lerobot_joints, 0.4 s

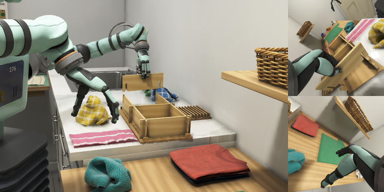R joints 108 76 -75 126 -131 95 -132, 463 -166 203, 0 0 -100, 100 0 0, 81, tips 13 -10 103, 18 89 104, 3 90 105. L joints 17 85 14 85 149 -108 -17, 427 482 162, 2 -2 -100, -55 83 -3, 0, tips 13 -33 104, 17 -46 105, 2 -46 105. Torso joints 240. Base. Camera 721 -806 443, -21 94 -27, 97 23 3
{"right_j1.pos": 107.5, "right_j2.pos": 75.9, "right_j3.pos": -75.5, "right_j4.pos": 125.9, "right_j5.pos": -130.8, "right_j6.pos": 94.9, "right_j7.pos": -131.5, "right_grip.pos": 100, "right_thumb_x.pos": 12.6, "right_thumb_y.pos": -10.3, "right_thumb_z.pos": 103.3, "right_index_x.pos": 17.8, "right_index_y.pos": 89.0, "right_index_z.pos": 104.3, "right_middle_x.pos": 3.4, "right_middle_y.pos": 89.6, "right_middle_z.pos": 105.3, "left_j1.pos": 17.3, "left_j2.pos": 85.3, "left_j3.pos": 14.0, "left_j4.pos": 85.2, "left_j5.pos": 149.0, "left_j6.pos": -108.2, "left_j7.pos": -17.1, "left_grip.pos": 0, "left_thumb_x.pos": 12.5, "left_thumb_y.pos": -33.4, "left_thumb_z.pos": 104.3, "left_index_x.pos": 17.5, "left_index_y.pos": -45.6, "left_index_z.pos": 105.0, "left_middle_x.pos": 2.3, "left_middle_y.pos": -45.8, "left_middle_z.pos": 105.0, "t1.pos": 239.9, "forward.pos": 0.0, "left.pos": 0.0, "turn_left.pos": 0.0}

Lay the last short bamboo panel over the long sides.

{"right_j1.pos": 107.5, "right_j2.pos": 75.9, "right_j3.pos": -75.5, "right_j4.pos": 125.9, "right_j5.pos": -130.8, "right_j6.pos": 94.9, "right_j7.pos": -131.5, "right_grip.pos": 100, "right_thumb_x.pos": 12.6, "right_thumb_y.pos": -10.3, "right_thumb_z.pos": 103.3, "right_index_x.pos": 17.8, "right_index_y.pos": 89.0, "right_index_z.pos": 104.3, "right_middle_x.pos": 3.4, "right_middle_y.pos": 89.6, "right_middle_z.pos": 105.3, "left_j1.pos": 16.6, "left_j2.pos": 84.4, "left_j3.pos": 13.8, "left_j4.pos": 84.6, "left_j5.pos": 151.4, "left_j6.pos": -110.7, "left_j7.pos": -19.9, "left_grip.pos": 0, "left_thumb_x.pos": 16.5, "left_thumb_y.pos": -65.4, "left_thumb_z.pos": 86.3, "left_index_x.pos": 16.1, "left_index_y.pos": -24.7, "left_index_z.pos": 93.2, "left_middle_x.pos": 4.0, "left_middle_y.pos": -34.4, "left_middle_z.pos": 99.0, "t1.pos": 239.9, "forward.pos": 0.1, "left.pos": 0.0, "turn_left.pos": 0.0}
